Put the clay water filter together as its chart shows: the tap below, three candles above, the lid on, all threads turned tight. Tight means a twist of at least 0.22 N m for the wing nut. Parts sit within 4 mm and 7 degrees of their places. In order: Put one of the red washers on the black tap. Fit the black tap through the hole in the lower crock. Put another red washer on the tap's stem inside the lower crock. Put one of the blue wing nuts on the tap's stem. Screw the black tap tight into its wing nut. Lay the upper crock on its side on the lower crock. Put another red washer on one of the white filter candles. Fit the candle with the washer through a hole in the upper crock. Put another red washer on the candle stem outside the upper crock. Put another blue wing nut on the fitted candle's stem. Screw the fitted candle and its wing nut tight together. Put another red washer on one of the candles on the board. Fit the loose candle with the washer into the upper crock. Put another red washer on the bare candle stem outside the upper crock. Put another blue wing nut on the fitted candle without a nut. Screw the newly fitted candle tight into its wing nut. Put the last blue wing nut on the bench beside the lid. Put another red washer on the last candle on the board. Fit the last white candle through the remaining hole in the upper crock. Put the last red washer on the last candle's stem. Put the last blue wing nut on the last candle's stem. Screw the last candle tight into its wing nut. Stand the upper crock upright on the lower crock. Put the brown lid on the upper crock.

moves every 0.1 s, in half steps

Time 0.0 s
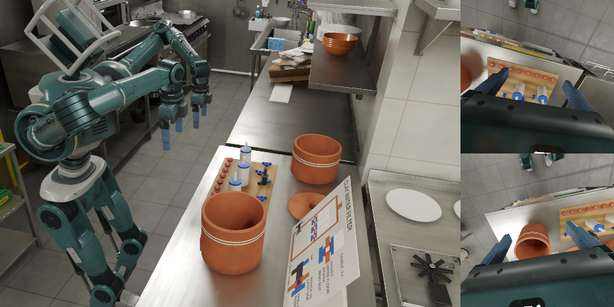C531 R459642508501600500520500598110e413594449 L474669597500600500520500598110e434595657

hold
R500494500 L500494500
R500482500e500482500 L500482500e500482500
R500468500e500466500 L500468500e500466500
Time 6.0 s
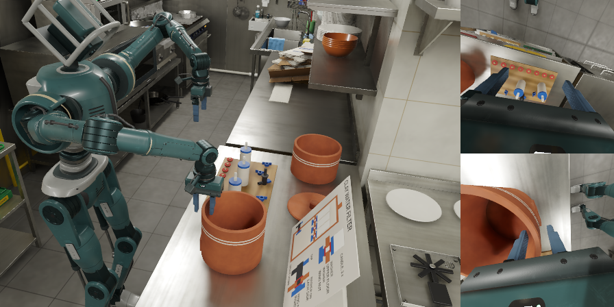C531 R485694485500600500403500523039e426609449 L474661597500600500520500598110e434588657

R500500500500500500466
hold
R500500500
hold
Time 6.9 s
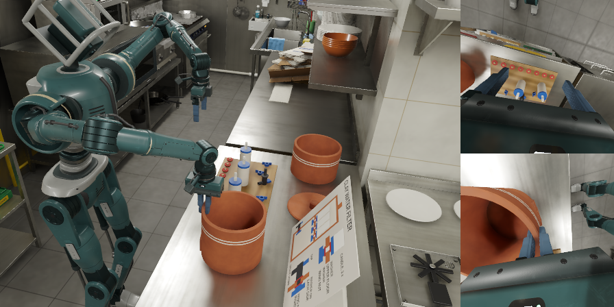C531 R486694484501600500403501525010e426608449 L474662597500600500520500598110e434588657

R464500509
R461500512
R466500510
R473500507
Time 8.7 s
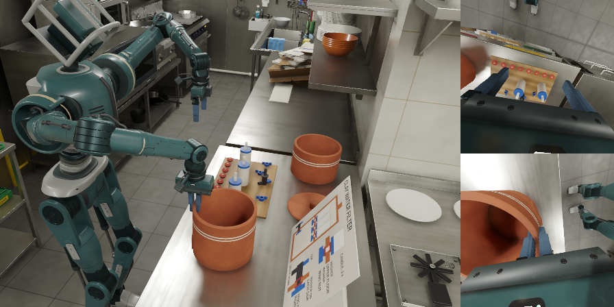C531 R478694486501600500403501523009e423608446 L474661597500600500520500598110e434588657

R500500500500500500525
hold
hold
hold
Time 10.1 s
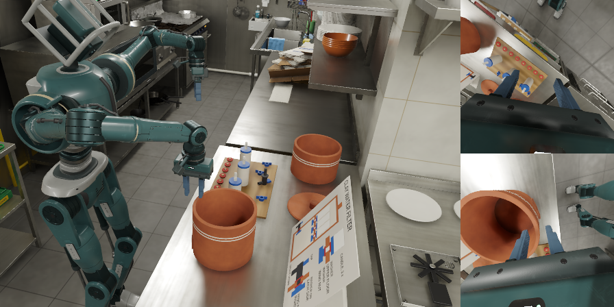C531 R477678487500600500403500523034e419601445 L470652617505597476483525595066e415606678

R501454498 L482508554466464503500
R500456500 L522520554475478483500
R500460500 L568532558491492453500
R501476498 L599526560511506434500
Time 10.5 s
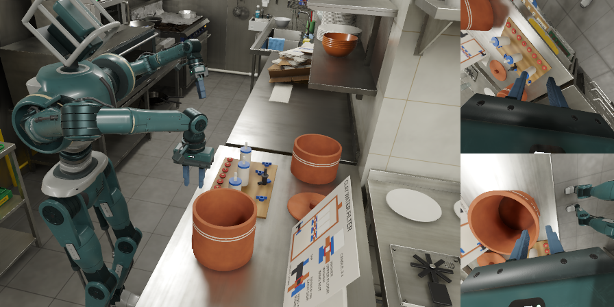C531 R477669486500600500403500523034e417598445 L478657628529588463479544587041e406640683

R501492498 L608508556527514426500
L606490548539520425500
L600482542543524426500
L592472533546526425500
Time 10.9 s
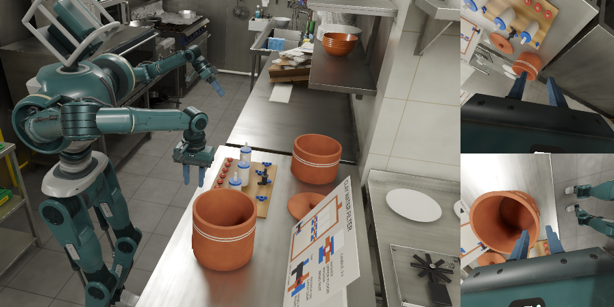C531 R477669486500600500403500523034e417597445 L500654638567570477512521597041e404650681

L585464524551528425500
L572456507556528428500
L559452490558530429500
L548450473559532430500
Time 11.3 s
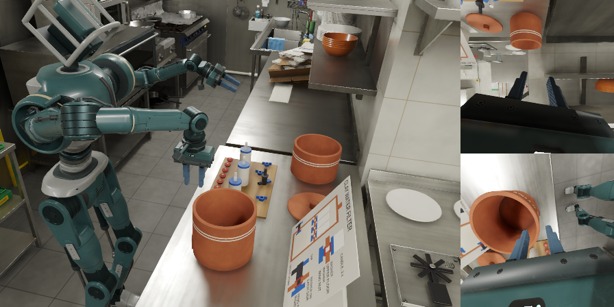C531 R477669486500600500403500523034e417597445 L514645638591536480531471591041e403655680

L541450461563534432500
L527454446564534433500
L514460429564534433500
L503470416563534435500
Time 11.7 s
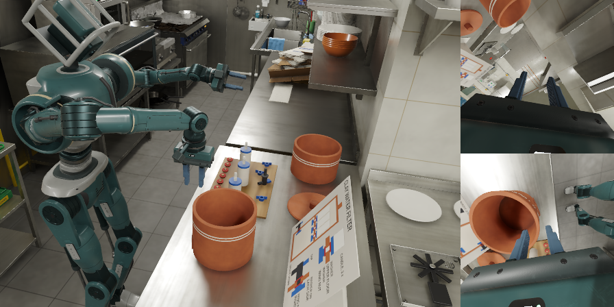C531 R477669486500600500403500523034e417597445 L519636625594502466522421557041e404655680

L493478408563536435500
L482488399564536438500
L472500393563536440500
L464514391561538439500
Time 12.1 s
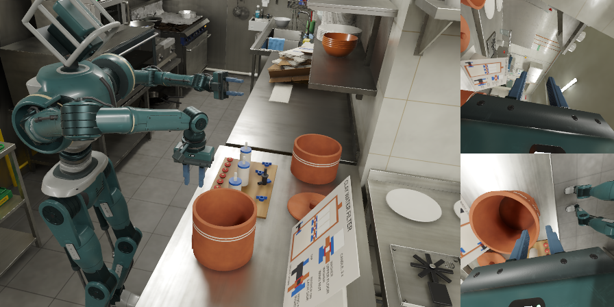C531 R477669486500600500403500523034e417597445 L515634603577484439488401511041e410653679

L459526392560540440500
L453540394560540440500
L449550396559542442500
L445562403558542444500
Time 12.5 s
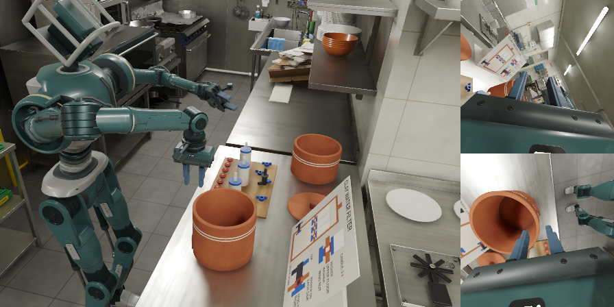C531 R477669486500600500403500523034e417597445 L505643580548489413445419480041e419651676

L445572412557544443500
L444584421556546444500
L446590429556546444500
L451596441555548446500
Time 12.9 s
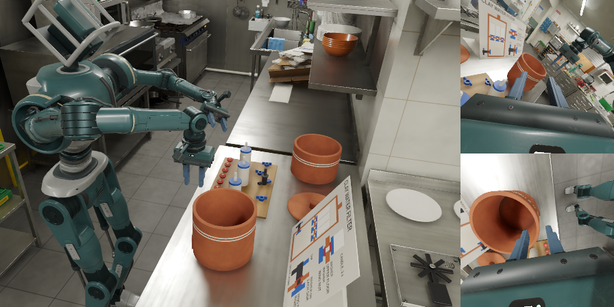C531 R477669486500600500403500523034e417597445 L493661563517514402411460479041e428652671

L458598457555550449500
L463602472554550451500
L469602482553550452500
L478600494554550455500
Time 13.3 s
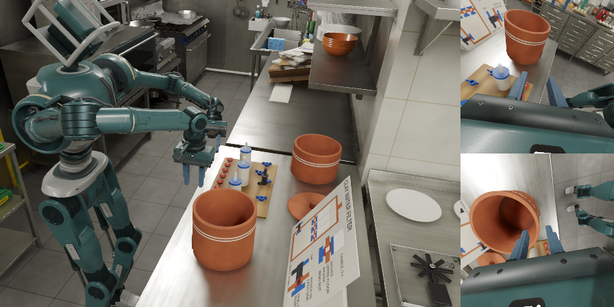C531 R477669486500600500403500523034e417597445 L486683557493550413400500508041e438653663

L490596508556552456500
L500588521556552459500
L506584529557552462500
L517572538557550466500e543478454
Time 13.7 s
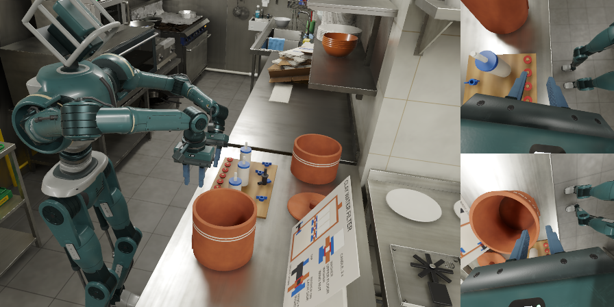C531 R477669486500600500403500523034e417597445 L485700561486580441411517543041e448652654

L530560548559548467500
L540544551558544472500
L541534552556540475500
L536524542545534478500
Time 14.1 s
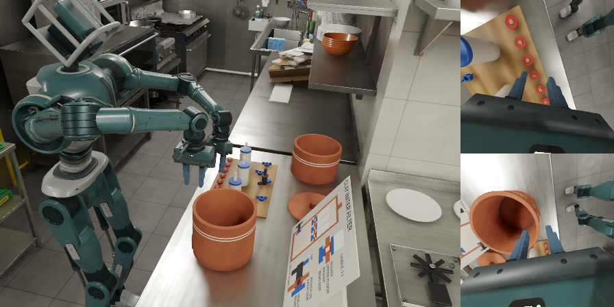C531 R477669486500600500403500523034e417597445 L494711572495599488437506578041e456647643

L527516530532524484500
L515510518518512492500
hold
hold
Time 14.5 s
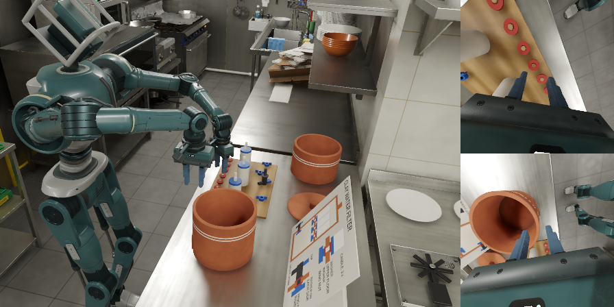C531 R477669486500600500403500523034e417597445 L497713575500600500444500583041e458645639

L499500497500500500500
hold
hold
hold
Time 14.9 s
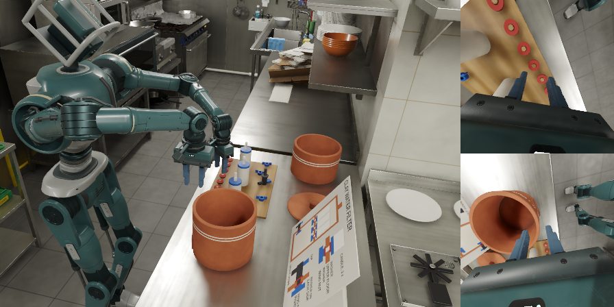C531 R477669486500600500403500523034e417597445 L497713575500600500444500583041e458645639

L499516495
L500536488
L502550485
L503552488
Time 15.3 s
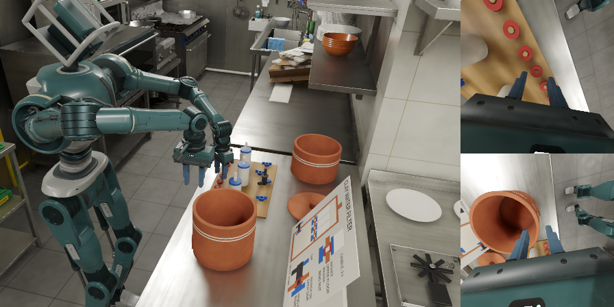C531 R477669486500600500403500523034e417597445 L497721572500600500444500583041e459648636

L500546493
L499534497
L500518500
hold
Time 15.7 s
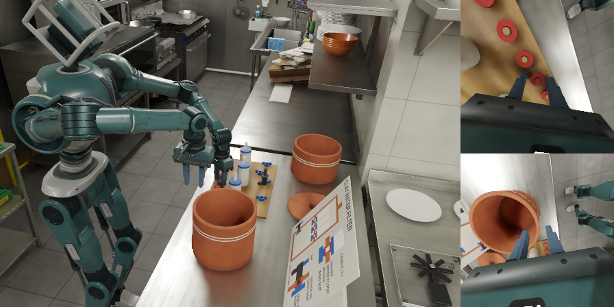C531 R477669486500600500403500523034e417597445 L497727572500600500444500583041e458652634

hold
L500500500500500500460
hold
hold
hold
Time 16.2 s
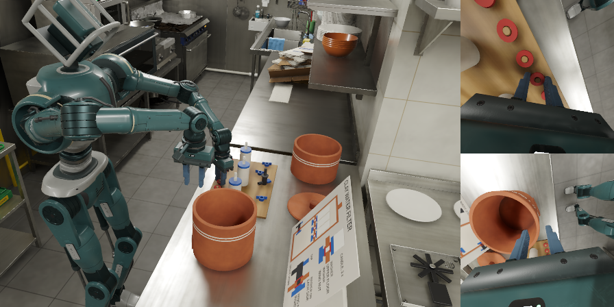C531 R477669486500600500403500523034e417597445 L497727572500600500444500583028e458652634

hold
hold
L500478500
L500452500500494500500
L501428498500478500500
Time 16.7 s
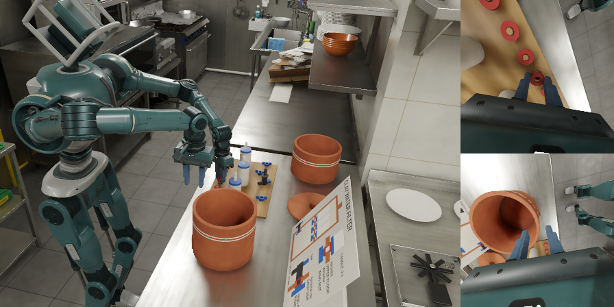C531 R477669486500600500403500523034e417597445 L497722572500600500443500582028e459650635

L501414498500460500500
L500394500500442500500
L499376502500428500500
L494370506500420500500
